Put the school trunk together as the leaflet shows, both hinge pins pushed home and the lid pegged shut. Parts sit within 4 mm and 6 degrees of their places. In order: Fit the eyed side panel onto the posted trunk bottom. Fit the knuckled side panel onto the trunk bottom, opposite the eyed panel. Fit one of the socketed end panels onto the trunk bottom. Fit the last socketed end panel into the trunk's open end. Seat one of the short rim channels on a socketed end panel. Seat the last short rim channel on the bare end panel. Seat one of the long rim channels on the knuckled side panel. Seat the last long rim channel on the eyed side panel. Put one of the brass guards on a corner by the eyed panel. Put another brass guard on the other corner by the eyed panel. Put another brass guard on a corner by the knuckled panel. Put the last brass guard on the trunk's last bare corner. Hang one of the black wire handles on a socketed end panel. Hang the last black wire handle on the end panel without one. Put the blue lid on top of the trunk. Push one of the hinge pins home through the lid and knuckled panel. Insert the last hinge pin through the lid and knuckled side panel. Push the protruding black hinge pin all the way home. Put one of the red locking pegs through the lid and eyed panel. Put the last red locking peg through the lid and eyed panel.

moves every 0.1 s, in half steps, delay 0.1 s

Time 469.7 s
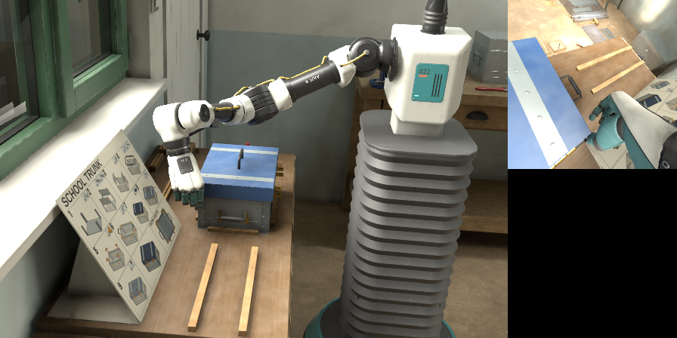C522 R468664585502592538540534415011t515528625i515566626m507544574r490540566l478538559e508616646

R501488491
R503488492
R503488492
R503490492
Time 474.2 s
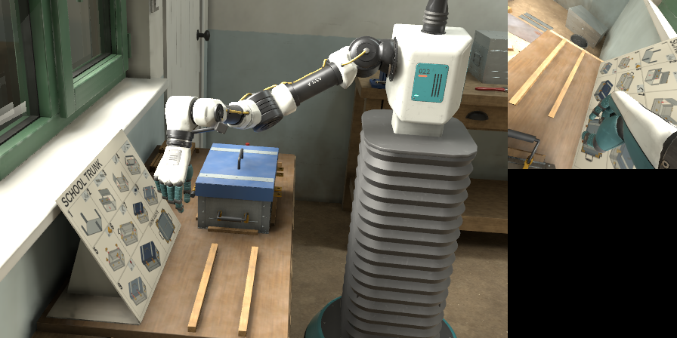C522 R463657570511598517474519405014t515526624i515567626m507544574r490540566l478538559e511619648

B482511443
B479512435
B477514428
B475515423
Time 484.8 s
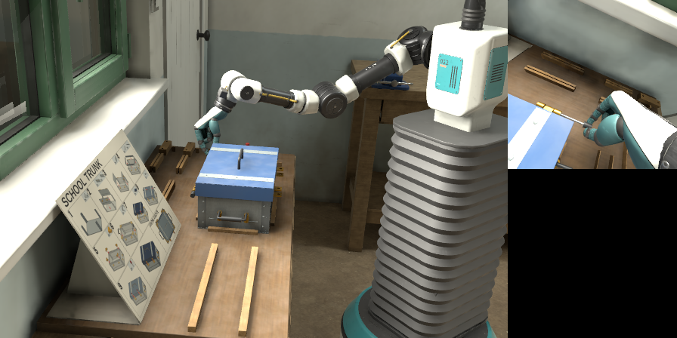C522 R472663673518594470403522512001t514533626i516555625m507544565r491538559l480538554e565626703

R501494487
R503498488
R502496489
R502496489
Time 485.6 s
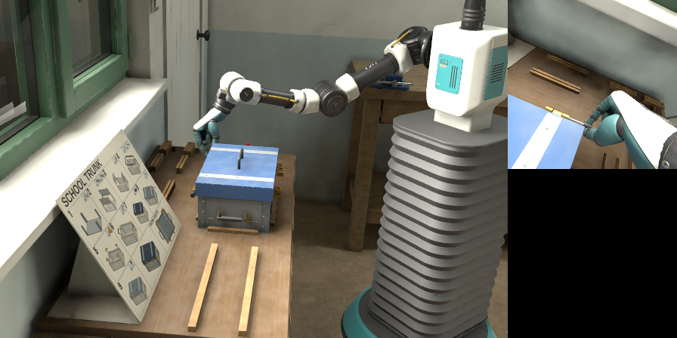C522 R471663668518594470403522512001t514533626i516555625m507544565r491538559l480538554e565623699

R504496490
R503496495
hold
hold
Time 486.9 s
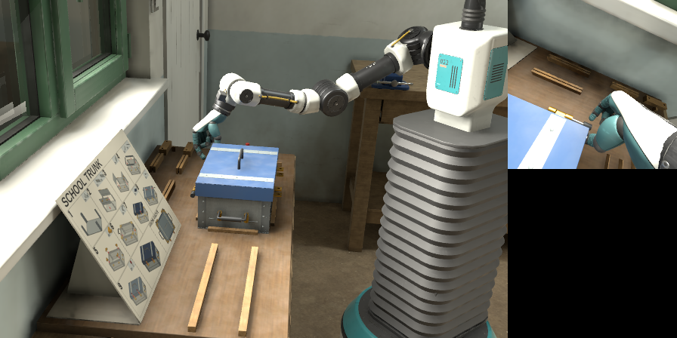C522 R471664667518594470403522512014t514525625i515565625m507543569r491538561l479538556e565623699

R503496518492490502500
R504496509485482505500t500501500m500500502l500500502
R505496508480476506500m500500502r499500501
R506498509477474507500
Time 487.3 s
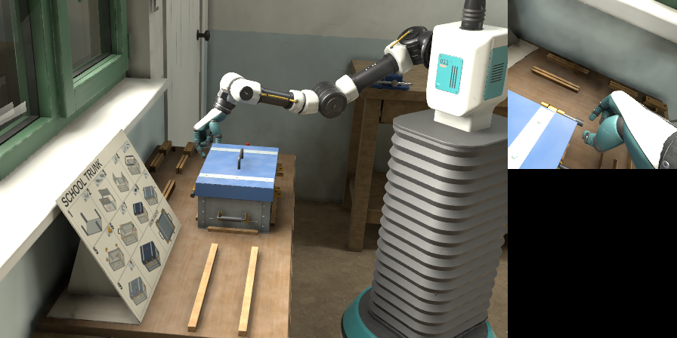C522 R472664671519592466402521503012t515528624i515566625m506544572r491540565l479539559e565627706

R508498510476472509500m500500502
R511500509474470507500
R511498509473470509500
R512498507473472509500
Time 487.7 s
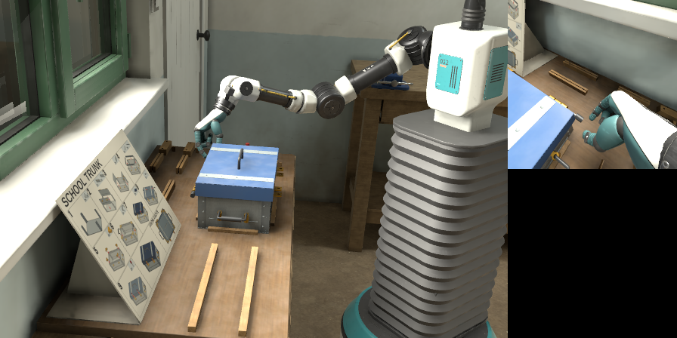C522 R473664672522587455403515482012t515528624i515565625m506544574r490540566l478539560e565629716

R513498506473474509500
R514496504477476507500
R512496503480480506500
R512496500485486505500
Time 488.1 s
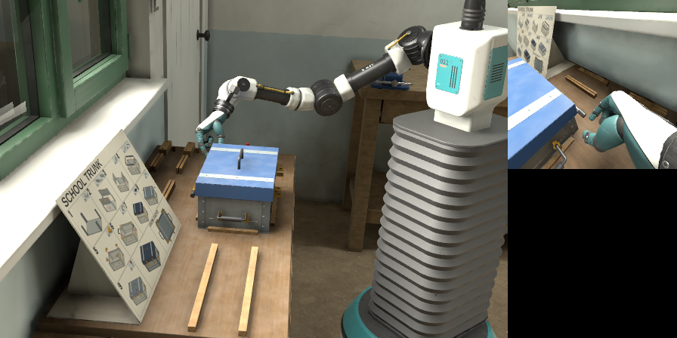C522 R475665673525581447406506465012t515528624i515565625m506544574r490540566l478539560e565629721

R509496501488490504500
hold
hold
hold
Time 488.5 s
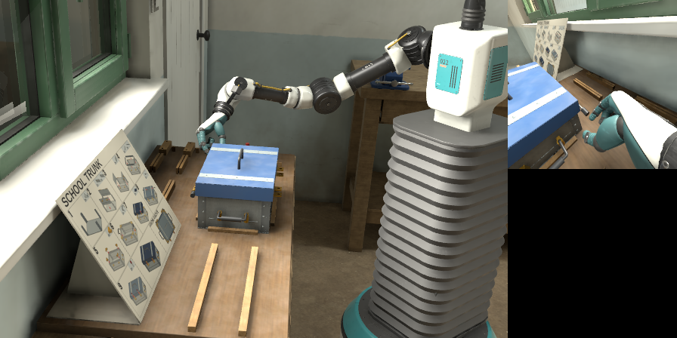C522 R476665673527577442409501458012t515528624i515565625m506544574r490540566l478539560e564628724

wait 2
R504496498
R504496493
R505496489499498502500
R503494488
R503494488
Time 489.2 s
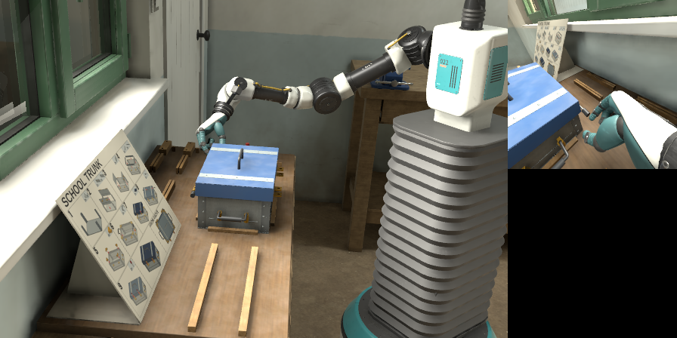C522 R476664672527577442409500458012t515528624i515565625m506544574r490540566l478539560e564628723

R503492488
R503494488
R503492488
R502494489
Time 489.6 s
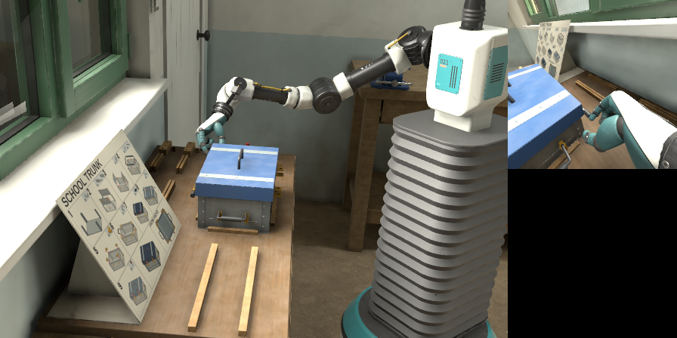C522 R476664670527577442410500457011t515528624i515565625m506544574r490540566l478539560e564627721

R502492489500500500500
R502494489
R505494489
R505494489
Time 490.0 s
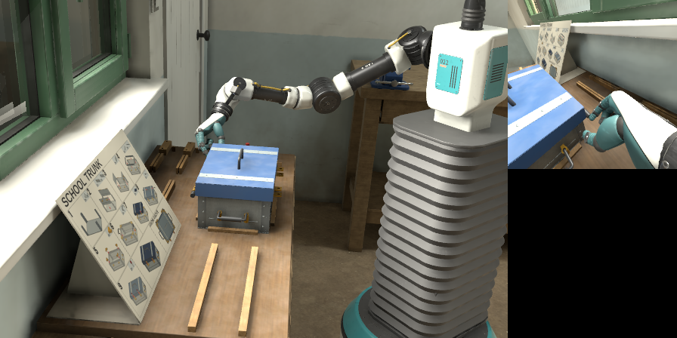C522 R475663668528577442410500457011t515528624i515565625m506544574r490540566l478539560e563626720

R505494489
R503494488
R503496488
hold
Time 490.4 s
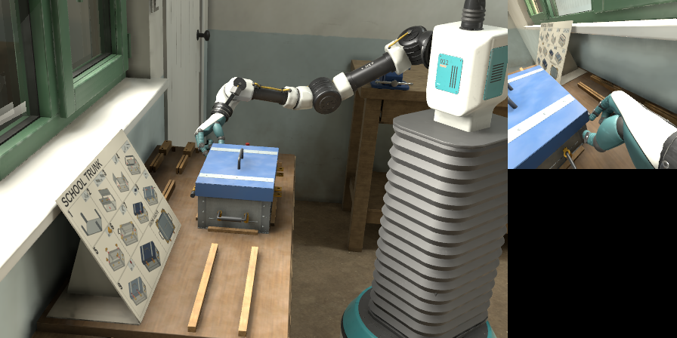C522 R475663666528576442410500457011t515528624i515565625m506544574r490540566l478539560e563626718

R503496502
R505494508
R504494512
R504490512
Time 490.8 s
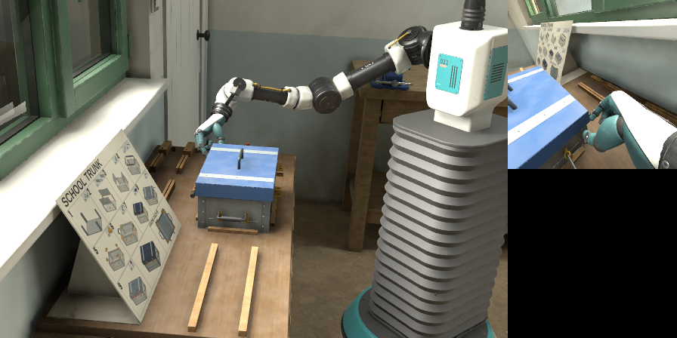C522 R475663666528577442410500457011t515528624i515565625m506544574r490540566l478539560e563626718

R504490512
R505488510
R505488510
R503488511
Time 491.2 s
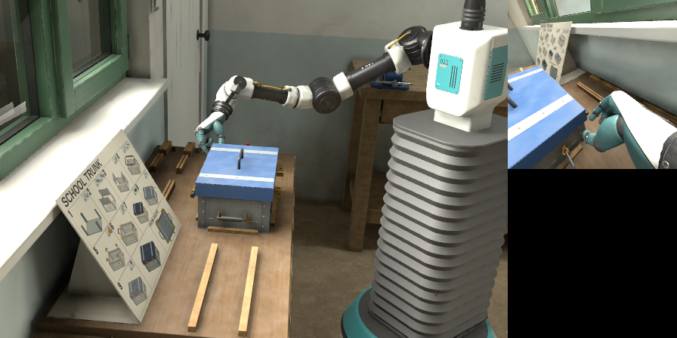C522 R475662668528577442410500457011t515528624i515565625m506544574r490540566l478539560e563627720

R503488511
R503488511
R505490510
R505490510
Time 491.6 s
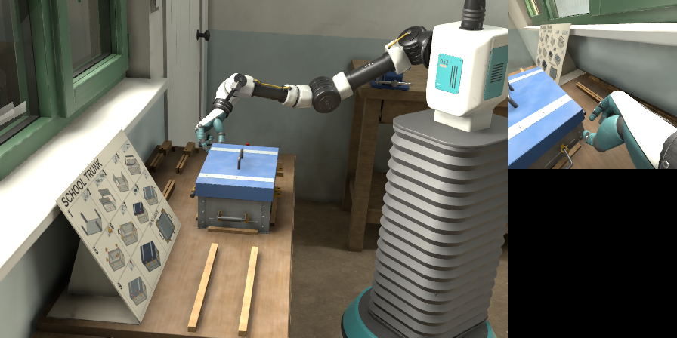C522 R475661670528577442410500457011t515528624i515565625m506544574r490540566l478539560e563626722

R505490510
R503490511
R504492509
R503492507
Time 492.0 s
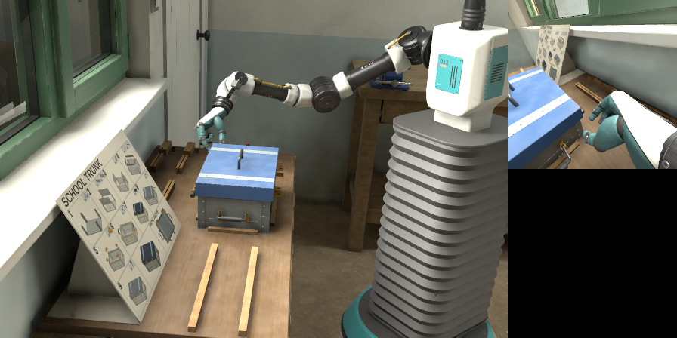C522 R475660672528577442410500457011t515528624i515565625m506544574r490540566l478539560e564627724

hold
hold
hold
R513496510505494508500t500497500i500503500
R520496524509486515500
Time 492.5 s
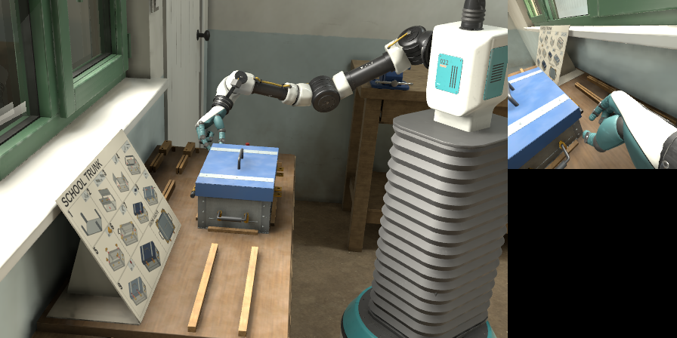C522 R475659673528577442410500457011t515528624i515565625m506544574r490540566l478539560e563626724

R528498539515478521500
R530498542517474525500
R532498543519472526500
R535498543519472526500
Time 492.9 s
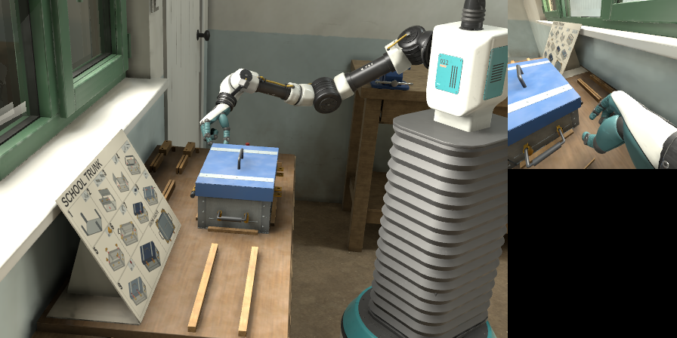C522 R479660680524584452416493446016t515525624i515568625m506544574r490540566l478539560e566630731

R535498546518472528500
R534498544516472527500
R534498544517472525500
R534500544517472525500
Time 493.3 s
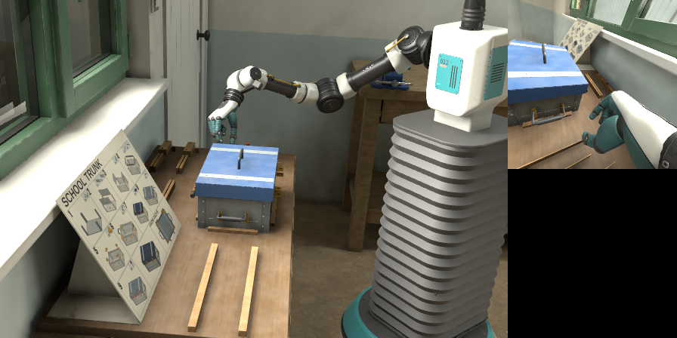C522 R485661690514594468431486429016t515525624i515568625m506544574r490540566l478539560e571632744

R534500544517470525500
R534500544519470526500
R535498543517470525500
R535500543517470525500
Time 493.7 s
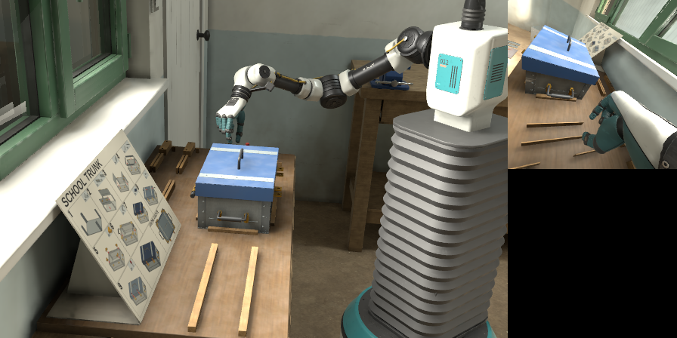C522 R490661698504598480447485417016t515525624i515568625m506544574r490540566l478539560e575631753

R535500543518470523500
R533500542518470523500
R531500541518470523500
R530500540518470521500
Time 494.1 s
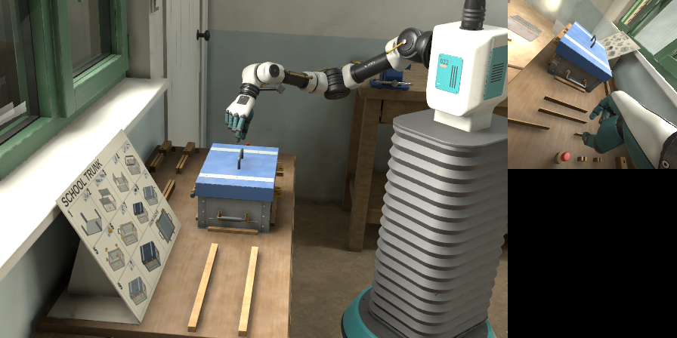C522 R496662707490599492466489407016t515525624i515568625m506544574r490540566l478539560e579626765

R527500536516472517500
R523500531514476516500
R518498523511480512500
R514498516507486507500
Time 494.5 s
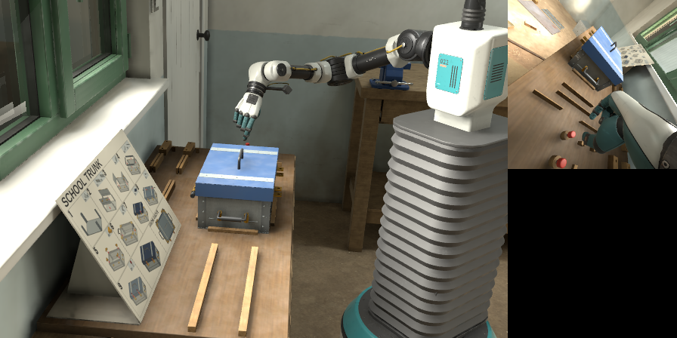C522 R500663714478598500485496401016t515525624i515568625m506544574r490540566l478539560e582617776

R507498507505492503500
R505498503
hold
hold
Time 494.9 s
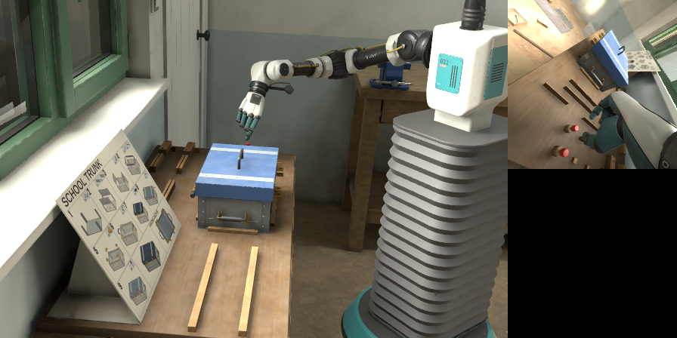C522 R501663716475597502492500400016t515525624i515568625m506544574r490540566l478539560e582613778

hold
R500516500499500502500
R497536501501500503500
R497550501
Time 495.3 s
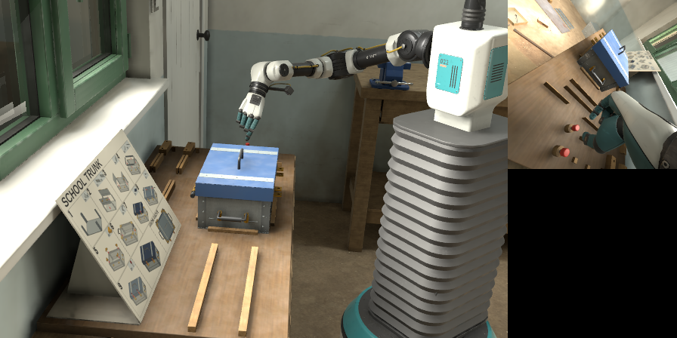C522 R501666717474597502492500400016t515525624i515568625m506544574r490540566l478539560e583616778

R497548501
R500538500
R503528499
R503514499
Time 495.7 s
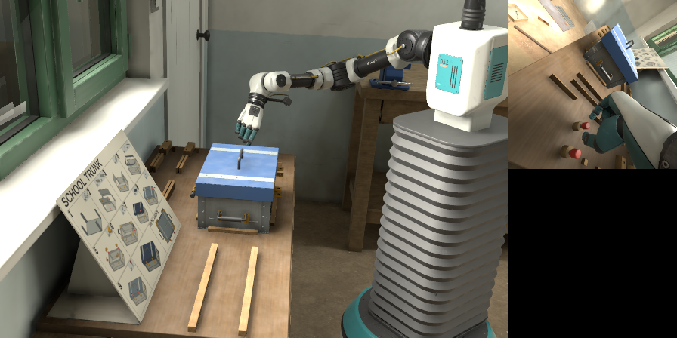C522 R500674717474597502492500400016t515525624i515568625m506544574r490540566l478539560e584622774

hold
hold
hold
Rt500506500i500496500
hold
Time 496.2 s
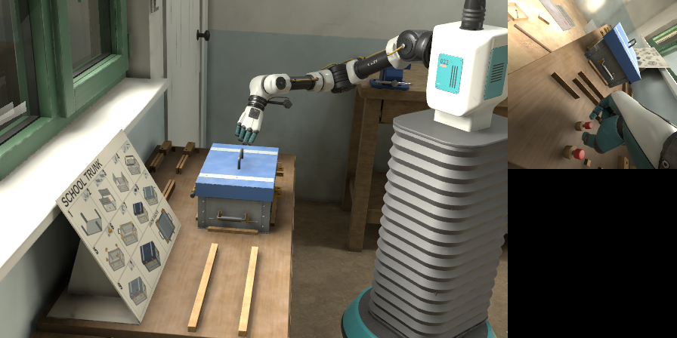C522 R500676717474596502492500400016t515525624i515568625m506544574r490540566l478539560e585624773

Ri500496500
Rt500504500i500496500
Rt500504500i500496500
Rt500504500i500495500
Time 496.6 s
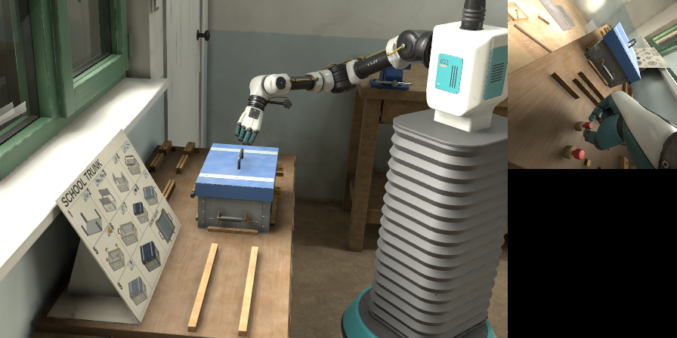C522 R500675717474596502492500400005t515533624i515562625m506544574r490540566l478539560e585624773

Rt500504500i500495500
Rt500502500i500497500
Rt501505498i501495498m500499499l501500499
Rt501510496i501490496m500500497r500501498l501500497
